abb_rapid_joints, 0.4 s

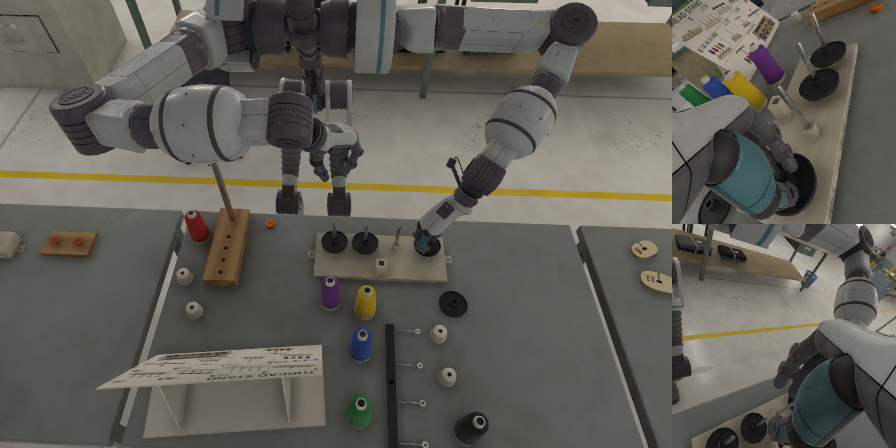R joints 124 28 -80 111 125 -74 -47, 502 101 1114, -1 0 -100, -64 77 1, 33, tips 21 31 153, 34 85 155, 9 84 155. L joints 49 94 -47 127 91 -31 -24, 496 373 824, 0 0 -100, -64 77 0, 12, tips 22 -41 153, 34 -73 155, 8 -75 154. Torso joints 412. Base. Camera 1183 134 1850, -58 -2 -81, -5 100 0
T_ROB_R: MoveAbsJ [123.7,27.6,-79.8,110.8,125.3,-74.1,-46.9], vmax, fine, tool0;
T_ROB_R: g_MoveTo 32.9;
T_ROB_R: Set_thumb [20.9,31.4,153.0];
T_ROB_R: Set_index [34.2,84.7,154.6];
T_ROB_R: Set_middle [8.8,84.5,154.8];
T_ROB_L: MoveAbsJ [49.2,94.2,-46.7,126.9,91.4,-31.0,-23.6], vmax, fine, tool0;
T_ROB_L: g_MoveTo 11.9;
T_ROB_L: Set_thumb [21.6,-41.4,153.3];
T_ROB_L: Set_index [34.0,-72.8,154.5];
T_ROB_L: Set_middle [8.4,-74.7,154.3];
Set_torso [412.4];
Set_base [0.0,0.0,0.0];

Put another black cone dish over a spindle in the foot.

T_ROB_R: g_MoveTo 32.8;
T_ROB_R: Set_thumb [21.1,31.1,153.0];
T_ROB_R: Set_index [34.2,84.0,154.6];
T_ROB_R: Set_middle [8.8,84.7,154.8];
T_ROB_L: g_MoveTo 15.4;
T_ROB_L: Set_thumb [21.4,-39.4,153.7];
T_ROB_L: Set_index [33.9,-75.7,154.7];
T_ROB_L: Set_middle [8.4,-76.7,154.4];
Set_base [0.1,0.0,0.0];
